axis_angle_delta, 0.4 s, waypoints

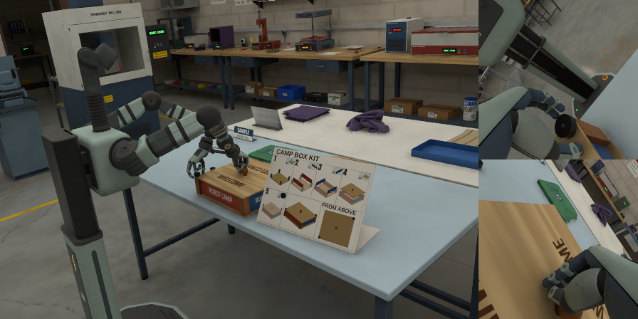R 580 -140 905, 2 2 -100, 96 26 3, 0, tips 10 36 101, 20 39 104, 3 42 104, -9 35 50. L 433 -9 907, -1 1 -100, 100 -1 -1, 46, tips 12 -10 104, 20 -69 105, 5 -69 105, -8 -34 55. Base. Camera -476 -1592 1613, 55 76 -34, 78 -61 -10

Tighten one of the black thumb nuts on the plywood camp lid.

right position: -0.1 -0.1 -0.4; rotation: -0.29 0.96 0.02 0.3; gripper: 0.0; thumb: -0.1 0.0 0.0; index: 0.0 0.0 0.0; middle: -0.1 0.4 0.3; ring: 0.0 0.0 0.0
left position: 0.0 0.0 0.9; rotation: 0.04 0.04 1.00 2.0; gripper: 4.6; thumb: 0.0 0.0 0.0; index: 0.0 0.1 0.0; middle: 0.0 0.1 0.0; ring: 0.0 0.0 0.1
base: 0.0 0.0 0.0
